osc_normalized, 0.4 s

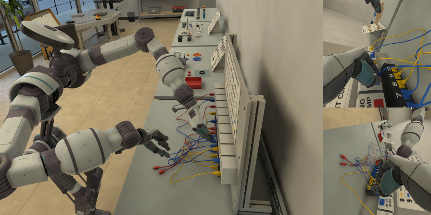R 687 -293 1079, 64 4 -77, 1 100 6, 9, tips 21 37 153, 23 79 155, 9 54 93. L 879 -123 1039, 64 -5 -77, -4 99 -10, 1, tips 21 -44 153, 24 -74 155, 9 -56 78. Base. Camera 836 -1181 1830, -15 85 -50, 99 14 -6

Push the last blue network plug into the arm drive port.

[0.000, 0.000, 0.000, 0.000, 0.000, 0.000, 0.84, 0.000, 0.000, 0.000, 0.000, 0.000, 0.000, 0.000, 0.000, 0.000, 0.000, 0.000, 0.000, 0.000, 0.000, 0.000, 1.00, 0.000, 0.000, 0.000, 0.000, 0.000, 0.000, 0.000, 0.000, 0.000, 0.000, 0.000, 0.000]
